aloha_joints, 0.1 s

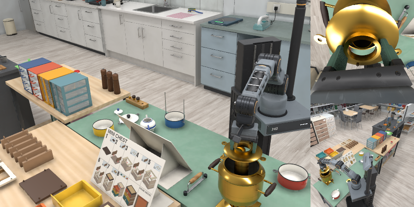R joints 42 46 59 0 75 -10, 498 -388 1060, 1 0 -100, -53 -85 0, 75. Torso joints 539. Base. Camera 1483 -904 1816, -88 15 -45, 19 98 -6
[0.726, 0.797, 1.025, 0.003, 1.313, -0.173, 0.80, 0.539, 0.000, 0.000, 0.000]

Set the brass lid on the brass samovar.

[0.725, 0.798, 1.029, 0.002, 1.308, -0.167, 0.70, 0.539, 0.000, 0.000, 0.000]
